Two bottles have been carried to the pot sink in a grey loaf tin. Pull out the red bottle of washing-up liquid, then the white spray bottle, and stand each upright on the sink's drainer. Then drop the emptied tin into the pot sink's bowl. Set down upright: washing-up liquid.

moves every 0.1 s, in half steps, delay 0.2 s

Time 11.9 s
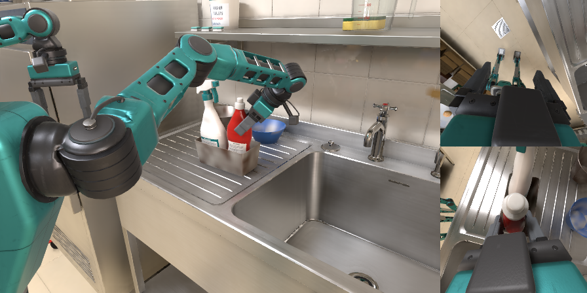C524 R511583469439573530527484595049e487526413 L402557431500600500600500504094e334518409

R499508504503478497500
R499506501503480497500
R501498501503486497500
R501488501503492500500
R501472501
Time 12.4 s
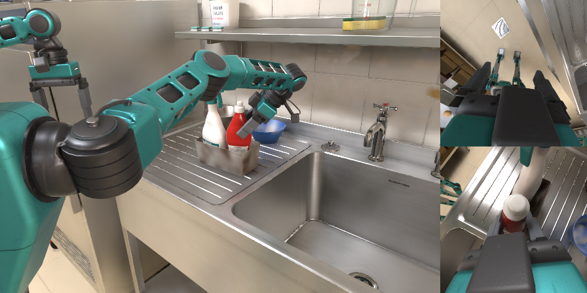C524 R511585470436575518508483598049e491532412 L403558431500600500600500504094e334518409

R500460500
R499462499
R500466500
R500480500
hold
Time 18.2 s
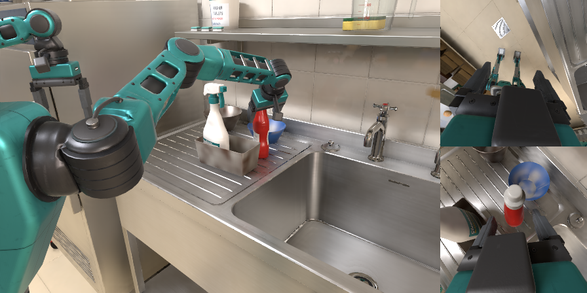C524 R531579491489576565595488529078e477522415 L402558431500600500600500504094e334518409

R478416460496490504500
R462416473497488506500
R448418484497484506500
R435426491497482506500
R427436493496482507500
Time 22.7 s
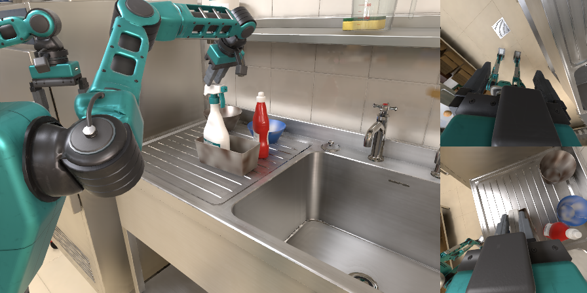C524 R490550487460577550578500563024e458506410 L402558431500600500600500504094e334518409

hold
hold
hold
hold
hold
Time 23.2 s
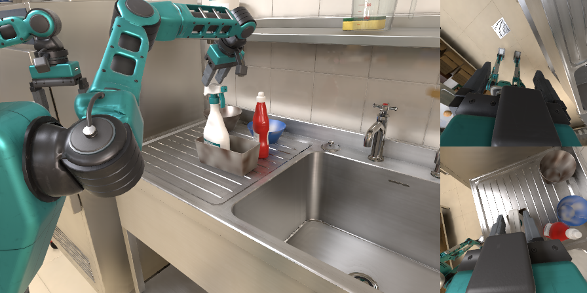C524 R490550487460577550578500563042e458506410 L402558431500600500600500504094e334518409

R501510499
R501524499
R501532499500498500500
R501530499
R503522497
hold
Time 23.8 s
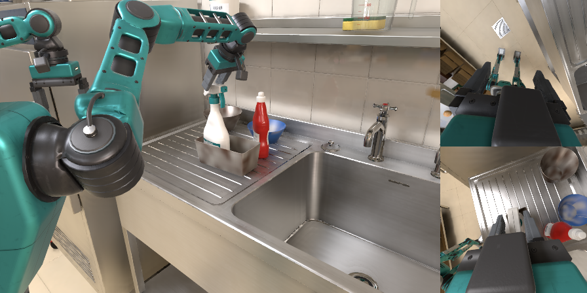C524 R490556487459577550577500564042e458507411 L402558431500600500600500504094e334518409

hold
R500500500500500500460
R500500500500500500460
R500500500500500500460
hold
R500500500500500500467
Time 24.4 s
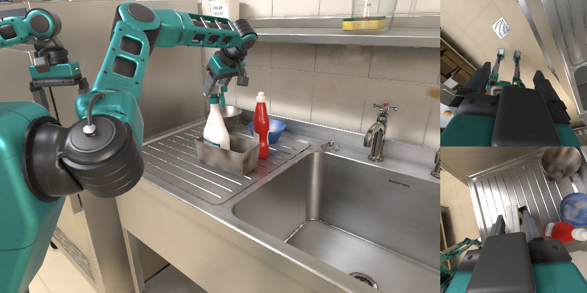C524 R491558487459577550577500564038e458508411 L402558431500600500600500504094e334518409

hold
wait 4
R500488500
R500474500
R500460500
R499458499
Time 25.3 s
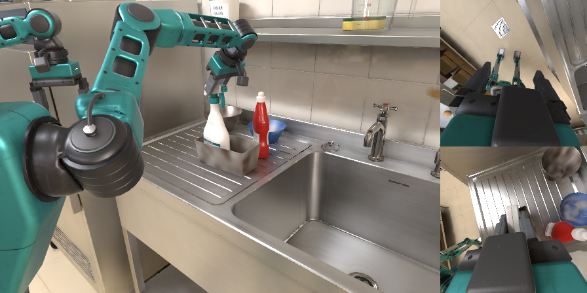C524 R491557487459577549577500564028e458507411 L403558431500600500600500504094e334518409

R500470497
R499484499
hold
hold
hold
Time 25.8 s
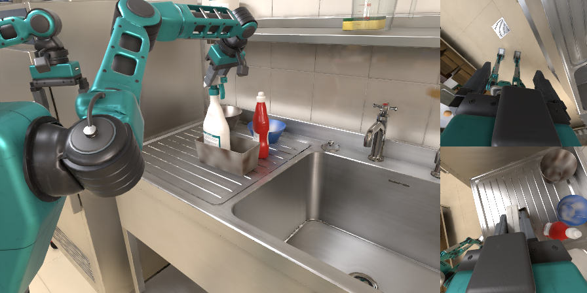C524 R491551487459577549577500564028e459506410 L403558431500600500600500504094e334518409

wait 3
R500494497
hold
hold
R499464499
R496434499
R484418501503498500500
R466420505503492500500
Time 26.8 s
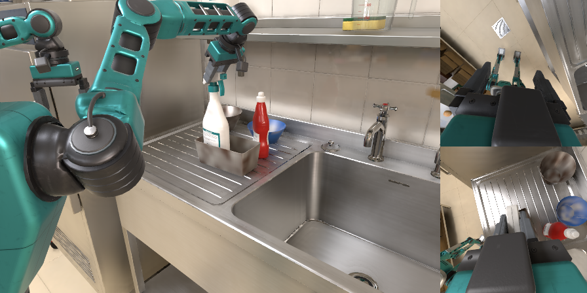C524 R490544487459577549577500564028e459504408 L403558431500600500600500504094e334518409

R436442512500482500500
R411470517500474500500
R396488520501470501500
R395494521501470501500
R399504517501468501500
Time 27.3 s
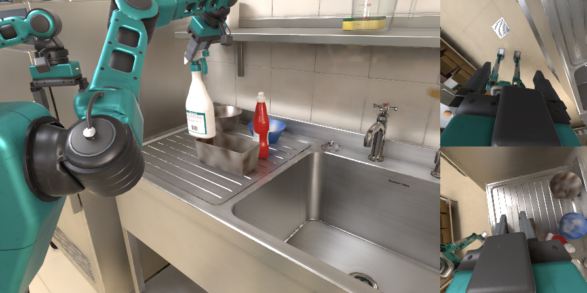C524 R471532491451577541564500577028e457503408 L403558431500600500600500504094e334518409

R406518516503468500500
R431546512500472500500
R457570505500478500500
R483578500500484500500
R496570496500490500500
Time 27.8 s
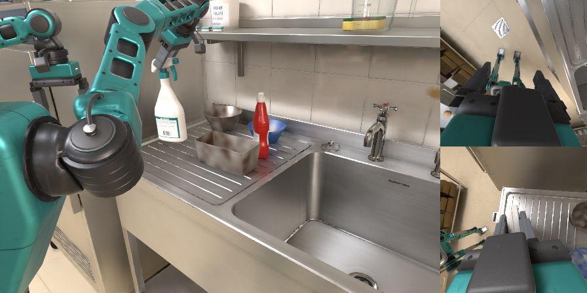C524 R449543495441576527541500591028e454511412 L402558431500600500600500504094e334518409

R501552496499492499500
R501536496
R503524497500498500500e501504501
R500516497e501502501
R503506497e501502501
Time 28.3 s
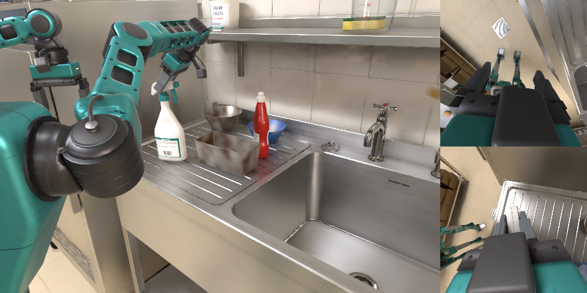C524 R449558494440577523535499594028e452516414 L403558431500600500600500504094e334518409

Re501500501
hold
R500502500
R500496500500500500500
hold
hold
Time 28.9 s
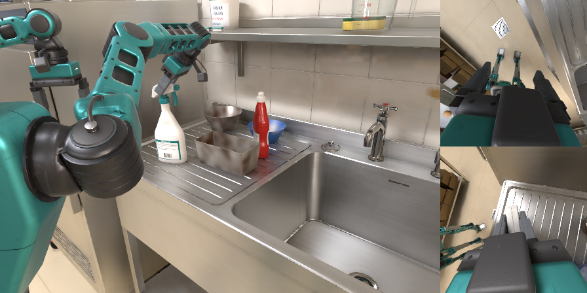C524 R449558494439576523535499594028e452516414 L403558431500600500600500504094e334518409

hold
hold
R501496499
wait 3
R499500499500500500524
hold
hold
R500500500
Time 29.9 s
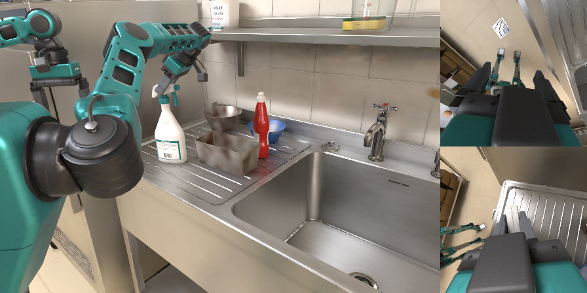C524 R449558494439576523535499594028e452516414 L403558431500600500600500504094e334518409

hold
hold
hold
hold
hold
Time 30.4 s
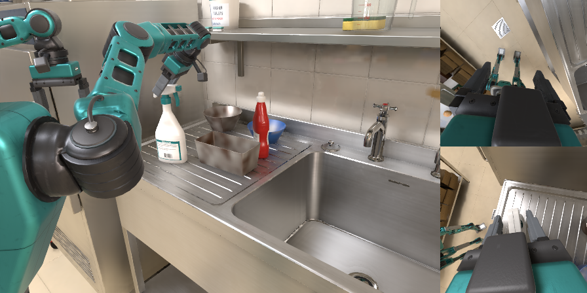C524 R449558494439576523535499594052e452516414 L402558431500600500600500504094e334518409

hold
R501502501499500499500
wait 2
R501500499
hold
R501496499
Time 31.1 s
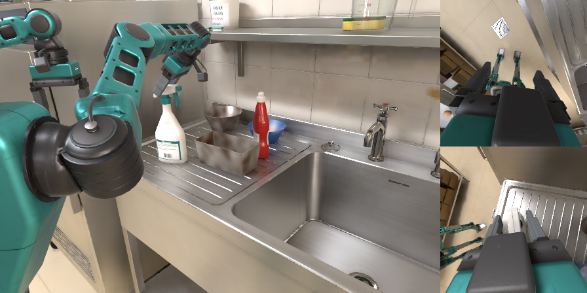C524 R449558494440576523535500594052e453516414 L402558431500600500600500504094e334518409

R514480495500502497500
R531462489499504493492
R551460481497508489500
R564474477496512484500
R565520475495514483500
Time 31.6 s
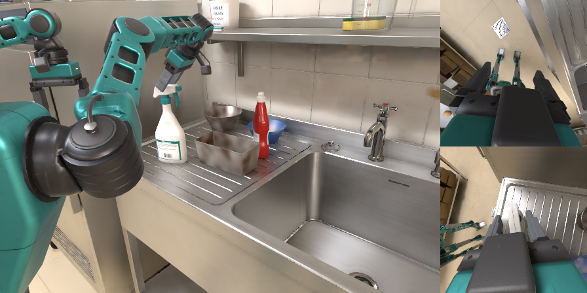C524 R456552492444580524538499592051e454512413 L402558431500600500600500504094e334518409

R561566474495514480500
R560586470496514479500
R560584464495516480500
R563580458493516479500
R561578457495514477500
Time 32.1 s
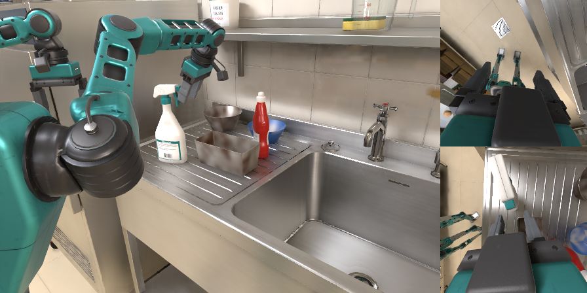C524 R473567484463589527550495586044e447514412 L402558431500600500600500504094e334518409

R560576458496514479500
R557572461496514482500
R549562467496512484500
R539548474496510487500
R520526486497506491500
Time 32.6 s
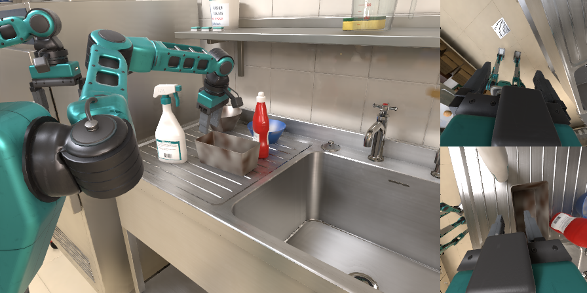C524 R489587473483595527560488579044e441520414 L403558431500600500600500504094e334518409

R507508496
hold
R500500500
hold
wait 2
R499500501
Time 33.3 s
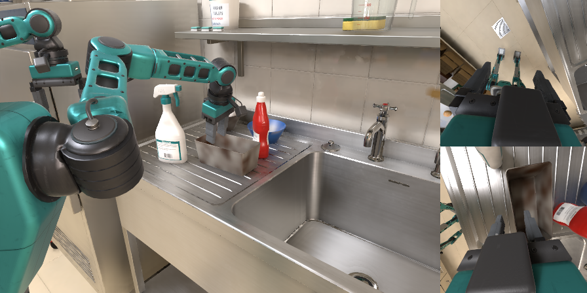C524 R492591471488596526561487578044e441522414 L402558431500600500600500504094e334518409

hold
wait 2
R496524507
R493548513500500500484e503520506
R493558515e508524509
R493554515500502500500
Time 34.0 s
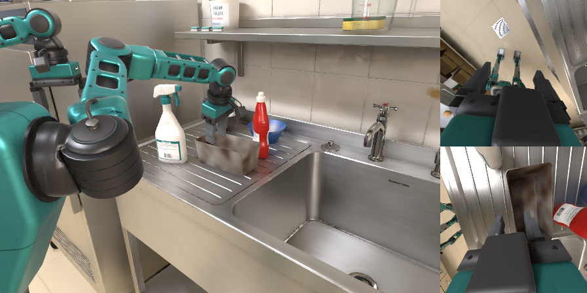C524 R491594472487596526561487578044e441525415 L402558431500600500600500504094e334518409

R493546513
R493534510
R497518506
hold
hold
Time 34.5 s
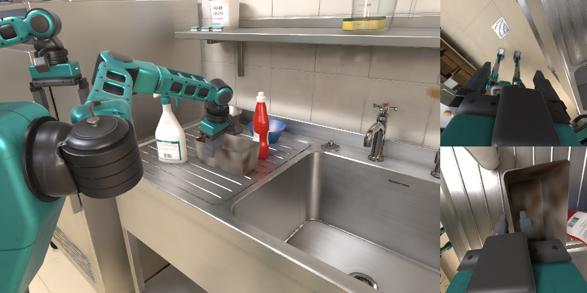C524 R489606476488596526562487578028e442531417 L402558431500600500600500504094e334518409

R500500500500500500472
R500500500
hold
hold
hold
hold
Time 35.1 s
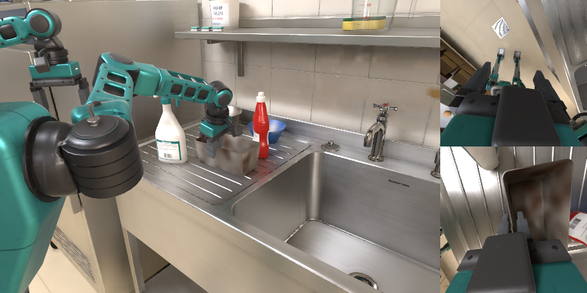C524 R489607476488596526562487578009e442531417 L402558431500600500600500504094e334518409

hold
hold
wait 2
R500486500
R500474500
R501464501
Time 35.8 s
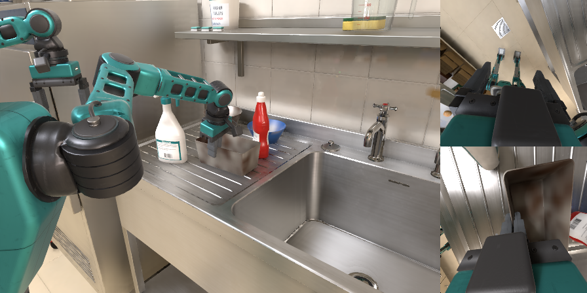C524 R489606476487596525562488578007e442530417 L403558431500600500600500504094e334518409

R500464500
R500476500
R500490500501500499500
hold
hold
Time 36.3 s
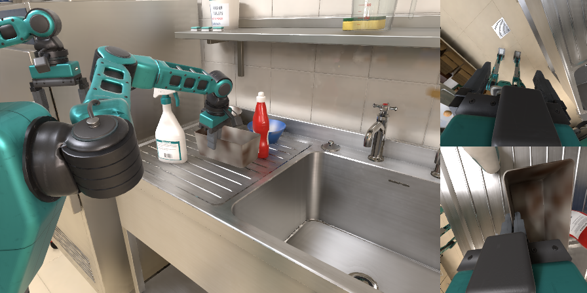C524 R489600476487596526562487577007e442527416 L403558431500600500600500504094e334518409

R521496482501502499500
R546494464501504499500
R564492449501506499500
R573492440501506499500
R577492436500506500500
R580492436499508499500
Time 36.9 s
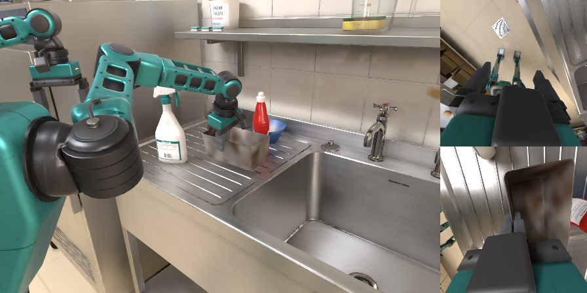C524 R500599467489596527564486575007e447524416 L403558431500600500600500504094e334518409

R582490435499508499500
R580490433501508499500
R580492433501506499500
R582494435500506497500
R582502438499508499500
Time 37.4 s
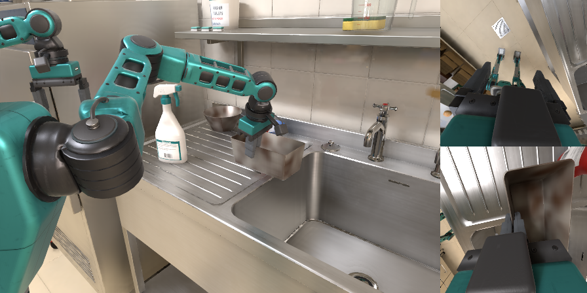C524 R522597449490596528569487571007e461522417 L403558431500600500600500504094e334518409

R580514439500510500500e574502490
R573540446501508499500
R560562458
R543582475500502497500
R528594489
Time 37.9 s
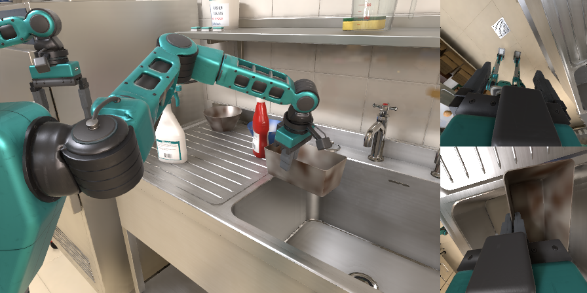C524 R543603433492596528574487566007e481526415 L403558431500600500600500504094e334518409

R516600499
R508600506
R506600509
R506602509
R507602507
